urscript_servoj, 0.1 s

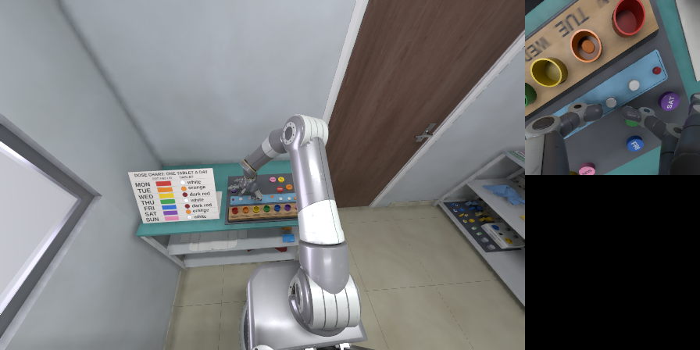R joints 4 56 25 98 -45 34 -20, 616 170 44, 6 8 -100, 59 80 9, 28, tips 0 -27 158, 30 124 157, 0 24 160, -30 125 157. Torso joints 875. Base. Camera 17 149 921, 65 -6 -76, -10 -100 0
servoj([0.0627, 0.9850, 0.4329, 1.7024, -0.7825, 0.5929, -0.3521])
rq_move(209)
set_thumb([0.000, -0.027, 0.158])
set_index([0.030, 0.124, 0.157])
set_middle([0.000, 0.024, 0.160])
set_ring([-0.030, 0.125, 0.157])
set_torso([0.875])
set_base([0.000, 0.000, 0.0000])

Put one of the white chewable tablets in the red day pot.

servoj([0.0497, 1.0130, 0.4175, 1.6903, -0.7868, 0.5706, -0.3372])
rq_move(227)
set_thumb([0.000, -0.020, 0.158])
set_index([0.030, 0.125, 0.157])
set_middle([0.000, 0.019, 0.160])
set_base([0.000, 0.000, -0.0001])
